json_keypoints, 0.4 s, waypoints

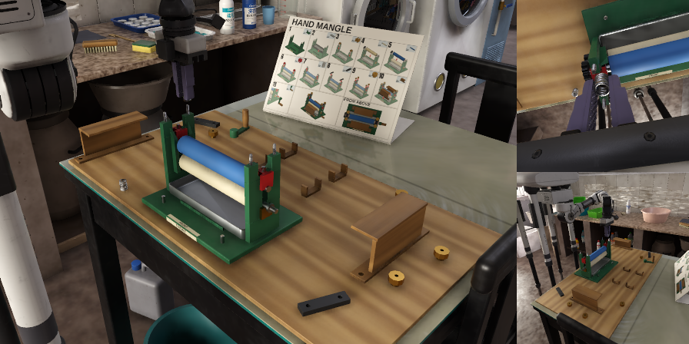R 556 67 243, 0 -3 -100, 1 -100 3, 15. Base. Camera -7 -757 609, 59 64 -49, 73 -68 0
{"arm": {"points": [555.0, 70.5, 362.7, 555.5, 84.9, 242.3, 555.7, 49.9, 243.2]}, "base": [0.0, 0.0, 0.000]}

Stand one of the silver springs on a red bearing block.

{"arm": {"points": [531.9, 78.6, 327.2, 531.0, 85.0, 206.9, 531.0, 65.0, 207.5]}}
